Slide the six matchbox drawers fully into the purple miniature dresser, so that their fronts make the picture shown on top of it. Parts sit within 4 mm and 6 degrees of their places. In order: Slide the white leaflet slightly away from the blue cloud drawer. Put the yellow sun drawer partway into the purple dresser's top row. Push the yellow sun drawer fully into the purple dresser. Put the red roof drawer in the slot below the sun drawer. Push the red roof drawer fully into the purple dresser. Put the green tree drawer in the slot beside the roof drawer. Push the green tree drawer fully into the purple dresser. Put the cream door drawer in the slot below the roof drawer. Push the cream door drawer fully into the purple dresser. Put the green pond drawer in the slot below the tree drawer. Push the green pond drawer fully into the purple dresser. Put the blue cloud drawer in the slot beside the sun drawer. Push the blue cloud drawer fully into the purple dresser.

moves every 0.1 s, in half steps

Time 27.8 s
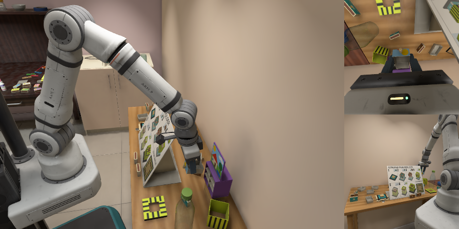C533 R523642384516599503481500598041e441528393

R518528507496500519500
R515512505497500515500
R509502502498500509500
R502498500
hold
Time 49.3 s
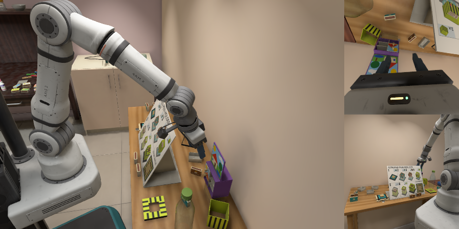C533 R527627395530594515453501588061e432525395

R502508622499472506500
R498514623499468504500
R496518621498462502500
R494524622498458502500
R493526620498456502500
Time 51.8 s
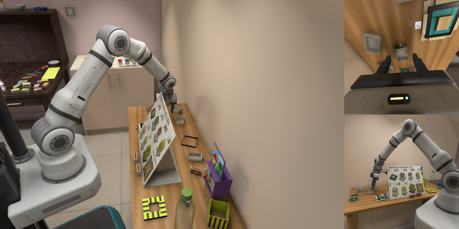C533 R497665513497597524401500488061e449549450

hold
hold
hold
R500508502
R501518504502498500500
R500534508502496500500
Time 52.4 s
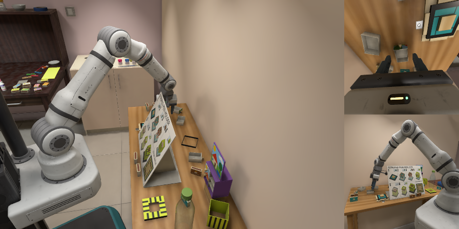C533 R497668514497597525401500487061e450550450

R500544510502494500500
R500544512504494499500
R500536510504496501500
R499520504
R500510502
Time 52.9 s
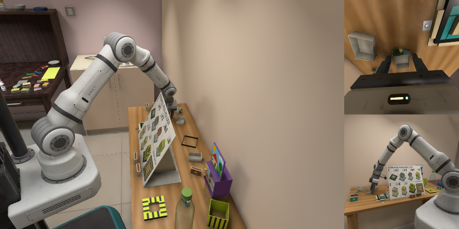C533 R497677517495596527401500483061e454556454

hold
hold
hold
R500500500500500500480
hold
hold
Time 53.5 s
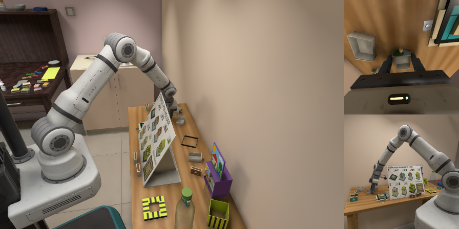C533 R497678517495596527401500483048e454557455

hold
R498498500500500500497
hold
R500492498
R500480498
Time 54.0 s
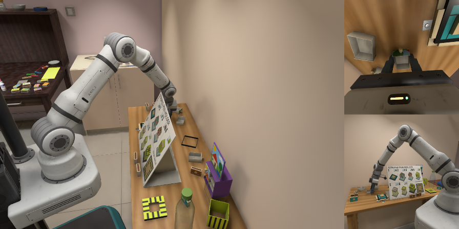C533 R497677517495596527401500483042e454556454

R502460498
R505440495
R514434479
R528444456498504498500
R544456432496506499500
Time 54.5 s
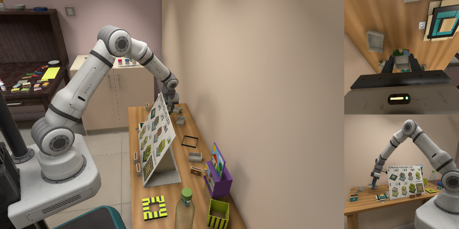C533 R500663512496596526401501484042e451548448

R554460412496508501500
R559460398496512501500
R556458393496514499500
R550460392496516499500
R547460391494518499500
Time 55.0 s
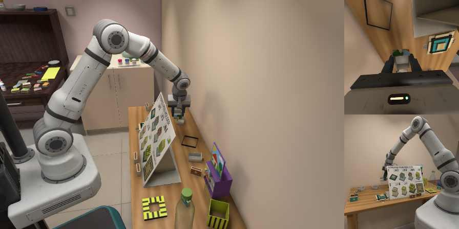C533 R515652485499597523400500496042e452541432

R543458387494520501500
R538458386496524501500
R534458385498526500500
R528460384496528501500
R522460384496532499500
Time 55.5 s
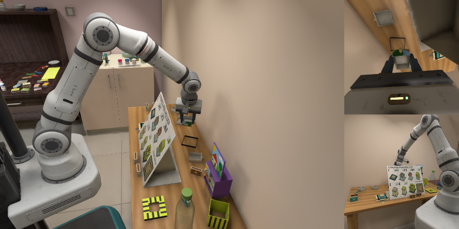C533 R524641453503598520402500518042e449534416

R517462380496536501500
R511464380498540500500
R508468378498544500500
R502470377496546501500
R498470376496548501500
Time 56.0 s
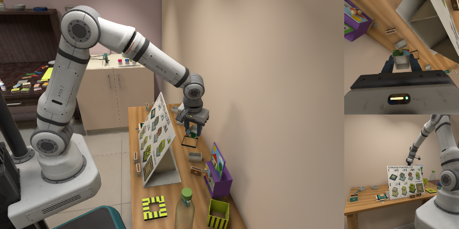C533 R527633424509598516414500551042e441529403

R494474377498552502500
R490476378498556502500
R489480382496554503500
R486488391496552503500
R489510406498546502500
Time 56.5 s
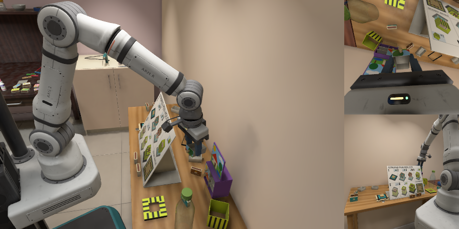C533 R524626388514599508452500588042e434526394

R493540426498538502500
R496568448496530503500
R499584464496524503500
R503586475497518505500
R509578482498514509500
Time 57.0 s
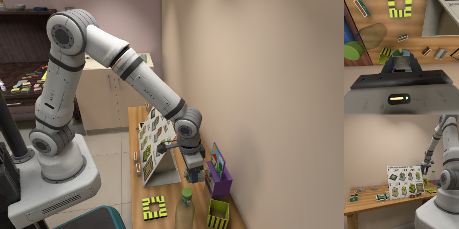C533 R523644374513599503478500597042e444530389

R515558491497510515500
R522532498496504519500
R523514502495502517500
R515504503496500511500
R507498503499500506500
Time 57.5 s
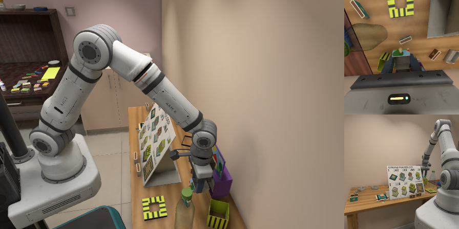C533 R528652373499600499482501598042e456538388

hold
R500500500500500500500
hold
hold
R508500500
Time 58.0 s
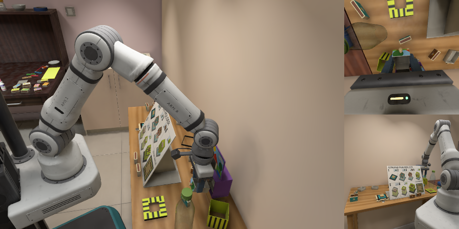C533 R528652373498600499482501598042e457538388

R515500501500500502500
R517498503
R517494503500500498500
R508494500502500489500
R506494501504500479500
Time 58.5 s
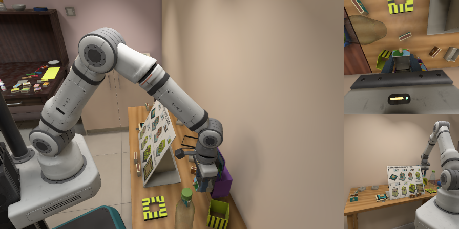C533 R531652374499600500482500598042e458539388

R506496501506500470500
R508498500505500466500
R511502502506500468500
R515506501505500473500
R512504500502500481500
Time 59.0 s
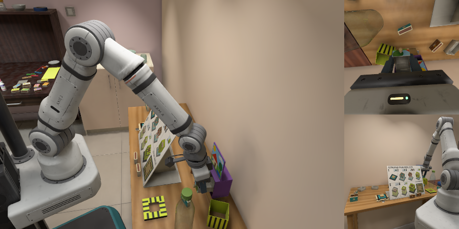C533 R532653374524597505482500598042e452535387

hold
hold
hold
R508498500
R515498503
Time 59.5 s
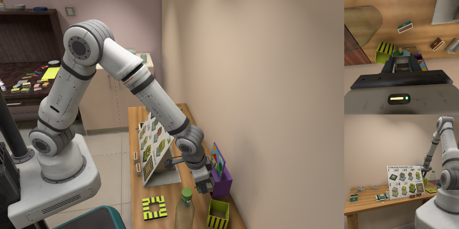C533 R533654374527596505482500598042e452535387

R519498504
R521498504
R521498504
R517498503502500498514
hold
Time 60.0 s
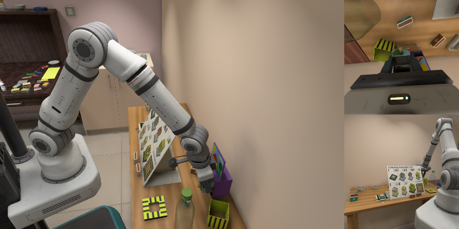C533 R537653375528596505482500598049e454536387

hold
hold
hold
hold
R477502496500500498500
R453502491499500496500
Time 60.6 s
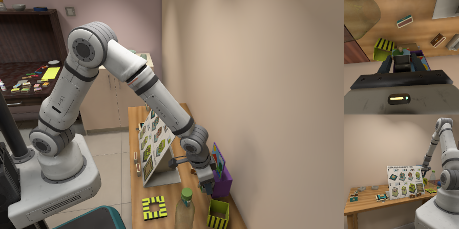C533 R537654375528596505482500598056e453535387

R436500488
R437502492500498498500
R451502512
R467500531
R487500535500500500500
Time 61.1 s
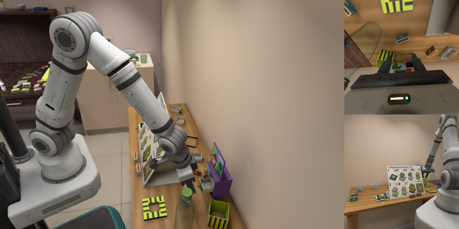C533 R522654375530595505481500598056e444530388

R504500528
R527500521
R546500515
R555502509
R559500509
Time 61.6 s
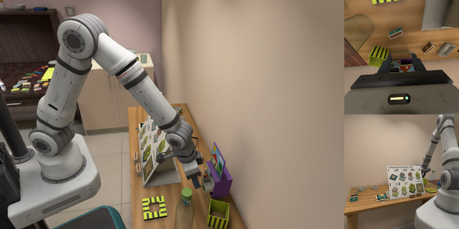C533 R528655382530595505482500598056e448532390

R553500508
R540498506
R525498505
hold
hold
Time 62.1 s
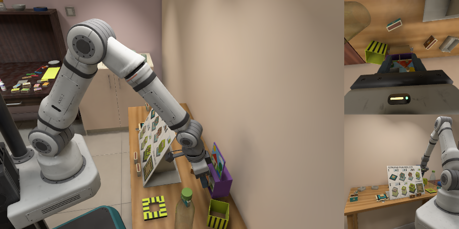C533 R534655382528596505483500599056e453535390

hold
R506496501
R493494497
R472488493501498496500
R453476491502502498505
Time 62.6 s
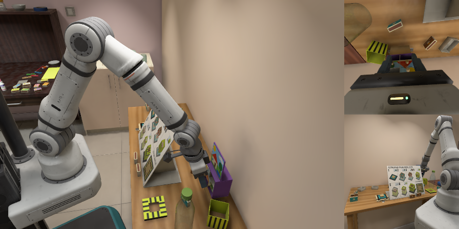C533 R532654382530595505483500598056e449533390

R462452493500508498500
R481432498500514500500
R497416505500518500500
R503410514500522500500
R505426536500524500500
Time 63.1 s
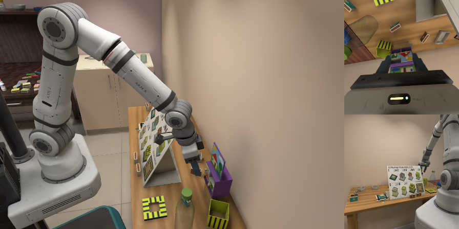C533 R527635382531595501497500600061e434526393

R506452560500524502500
R509480586500524502500
R509502604500524500500
R509516616500524500500
R507520619502526500500
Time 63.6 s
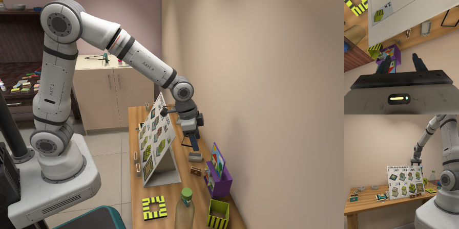C533 R529630406530595493519501598061e434525402

R507520619502530500500
R503520618502534500500
R501522618502538502500
R499522616500544502500
R495528615500550500500
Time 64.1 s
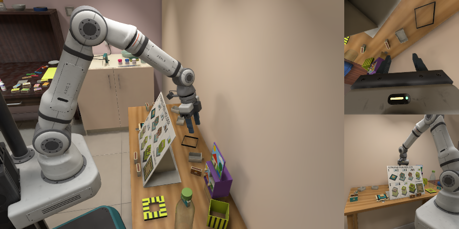C533 R530636438526595484551501586061e443531417

R488536613500552500500
R485542611502552500500
R485544609502554500500
R483544609500554500500
R483546609500554500500
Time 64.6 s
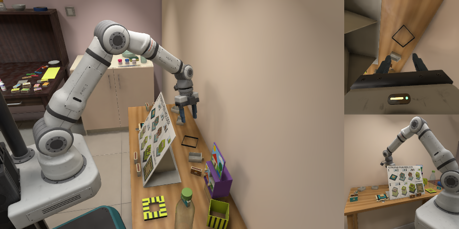C533 R527646468516595473586500551061e453544438

R483548609500554500500
R483548609502552500500
R483546607502552500500
R482544604500550500500
R485540589500542500500
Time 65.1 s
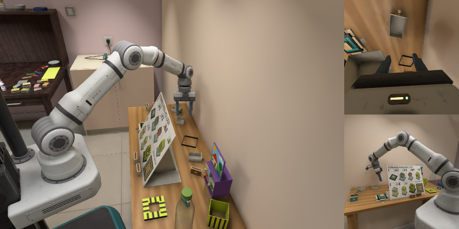C533 R523659498501595469600500504061e461567458

R488534572500534500500
R491522549502524500500
R496514529502516500500
R497506517502510500500
R498504511
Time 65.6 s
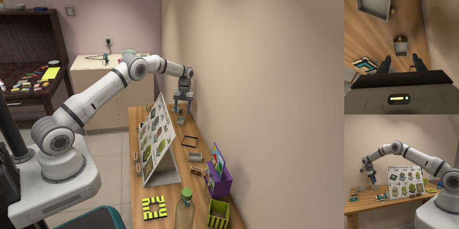C533 R521665511494595470598500483061e463580466

R499500506500502500500
R500500502
hold
hold
hold
R498508500
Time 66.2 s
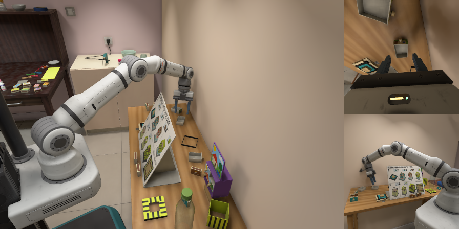C533 R521665511494595470598500482061e463581466

R498518500500502500500
R500534500
R500544500500502500500
R500542500500502498500
R500532500500502500500
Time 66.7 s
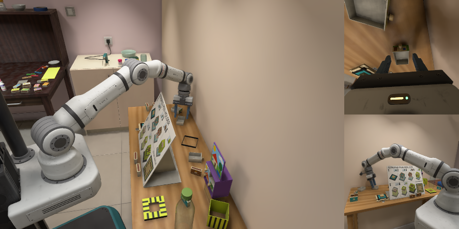C533 R521674512494595469598500480061e464586467

R500520500500502500500
R500510500
R498504500
hold
hold
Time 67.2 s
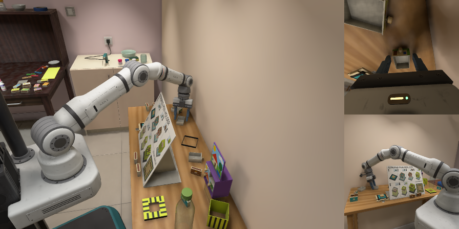C533 R521677512494595469598500479061e465588468

hold
R500498500500500500480
hold
hold
hold
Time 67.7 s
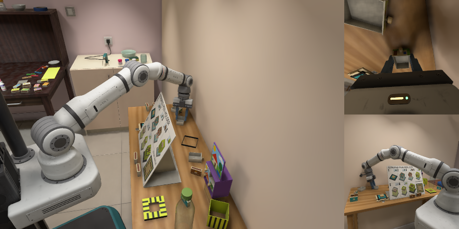C533 R521677512494595469598500479042e465588468

hold
R500500500500500500497
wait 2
R500492500
R500480500
R500460498
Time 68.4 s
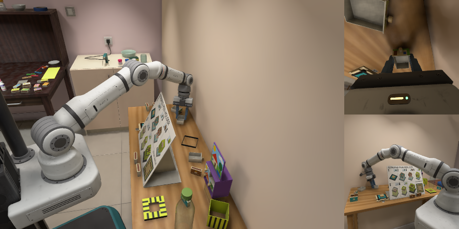C533 R521674512494595469598500479041e464587468

R501438494502496500500
R502432481502490500500
R503446463502480500500
R507456442502466500500
R511456420504452499500
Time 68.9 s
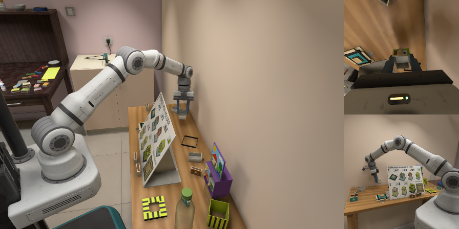C533 R522660502500596471600500499041e461571461

R509454402506444501500
R509452392506438501500
R512450385506434501500
R511450384505434503500
R511452384503434504500
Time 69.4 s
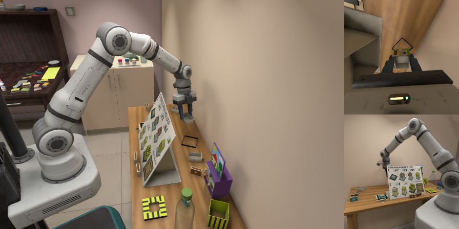C533 R524647472514597481583500556041e453545439

R511456384503434504500
R511458382503434504500
R511462380502436502500
R509468380500438502500
R506474378498440500500
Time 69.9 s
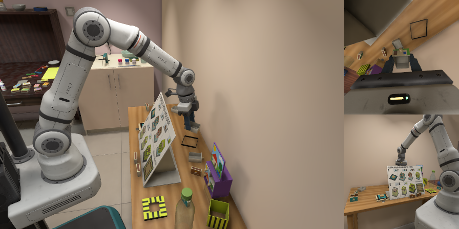C533 R526637439519598493537499593041e443531417

R504476377498446500500
R502476375500454500500
R498474376500462500500
R496474376498468500500
R494472377498476500500
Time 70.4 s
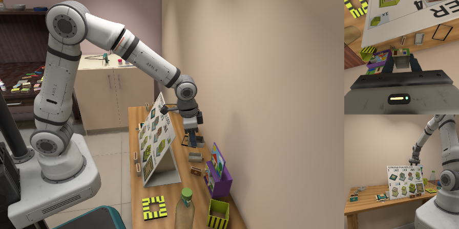C533 R526630405521598501500499600041e435526402

R490472378498484500500
R488484390498488500500
R488504411498492500500
R490534439498492502500
R491564467498492502500
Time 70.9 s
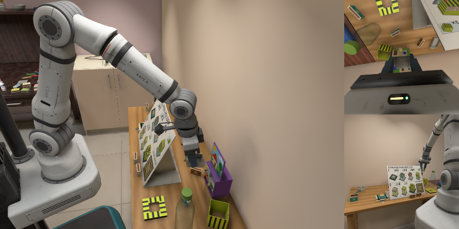C533 R522632382520598502490500599041e433525393

R494586491498492502500
R493596505499492504500
R496594511497492505500
R502584512497494507500
R511562512496496513500
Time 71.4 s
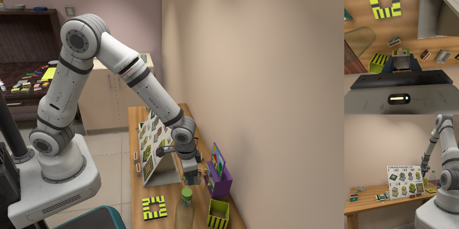C533 R522655383515599502483500599041e448532392

R520534510496498519500
R522514508496498519500
R513504504498498513500
R506500501499500506500
hold
